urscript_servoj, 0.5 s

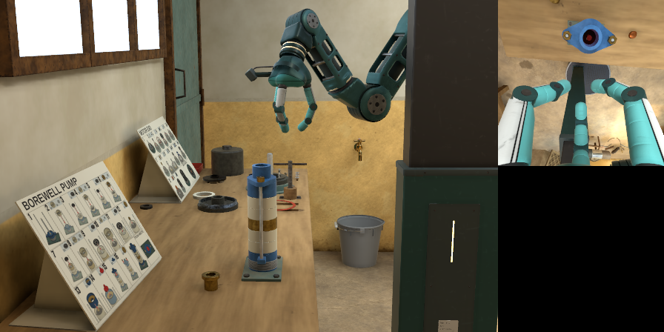R joints -111 28 117 28 -111 155, -117 375 370, 1 0 -100, 90 -43 1, 34, tips 0 -26 152, 22 13 153, -22 13 153. Torso joints 839. Base. Camera -1562 372 565, 98 7 -20, 7 -100 -2
servoj([-1.9416, 0.4865, 2.0391, 0.4859, -1.9387, 2.7038])
rq_move(196)
set_thumb([0.000, -0.026, 0.152])
set_index([0.022, 0.013, 0.153])
set_middle([-0.022, 0.013, 0.153])
set_torso([0.839])
set_base([0.000, 0.000, 0.0000])

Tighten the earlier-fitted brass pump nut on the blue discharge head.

halt
